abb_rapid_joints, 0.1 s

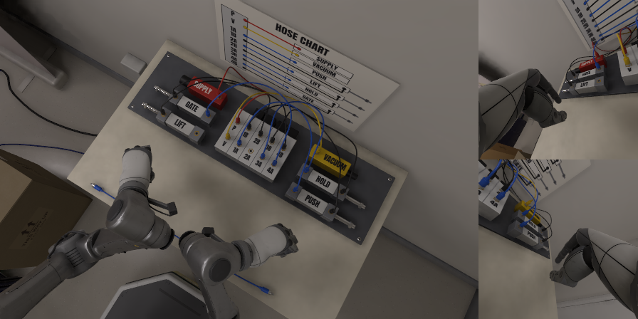R joints 30 3 -30 109 -43 -115 30, 586 -197 152, 4 -48 -88, 88 -40 26, 10, tips 16 32 134, 16 69 135, 7 47 80, -11 43 71. L joints 29 9 -28 117 -31 -115 49, 592 210 153, 17 21 -96, -79 -55 -26, 9, tips 16 -32 134, 17 -69 135, 7 -47 80, -11 -43 71. Torso joints 790. Base. Camera 529 -104 1087, 20 12 -97, 51 -86 0
T_ROB_R: MoveAbsJ [30.1,3.3,-29.8,108.9,-43.2,-115.5,29.7], vmax, fine, tool0;
T_ROB_R: g_MoveTo 9.6;
T_ROB_R: Set_thumb [15.5,32.1,134.3];
T_ROB_R: Set_index [16.5,68.6,135.3];
T_ROB_R: Set_middle [7.1,47.1,79.9];
T_ROB_R: Set_ring [-10.7,43.4,71.2];
T_ROB_L: MoveAbsJ [28.5,8.7,-27.7,117.0,-31.3,-115.3,48.8], vmax, fine, tool0;
T_ROB_L: g_MoveTo 9.3;
T_ROB_L: Set_thumb [15.6,-32.4,134.0];
T_ROB_L: Set_index [16.7,-69.2,135.2];
T_ROB_L: Set_middle [7.1,-46.7,79.9];
T_ROB_L: Set_ring [-11.0,-43.4,71.3];
Set_torso [789.7];
Set_base [0.0,0.0,0.0];

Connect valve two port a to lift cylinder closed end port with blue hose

T_ROB_R: MoveAbsJ [27.2,2.9,-31.6,110.9,-46.8,-115.6,24.7], vmax, fine, tool0;
T_ROB_R: g_MoveTo 9.2;
T_ROB_R: Set_thumb [15.6,31.4,134.0];
T_ROB_R: Set_index [16.3,68.4,135.2];
T_ROB_R: Set_middle [7.1,46.8,79.7];
T_ROB_R: Set_ring [-10.6,43.3,71.1];
T_ROB_L: MoveAbsJ [25.3,10.6,-27.9,120.9,-32.0,-115.6,40.0], vmax, fine, tool0;
T_ROB_L: Set_thumb [15.4,-32.6,134.0];
T_ROB_L: Set_index [16.8,-69.0,135.1];
T_ROB_L: Set_middle [7.0,-46.8,79.5];
T_ROB_L: Set_ring [-11.0,-43.4,71.1];
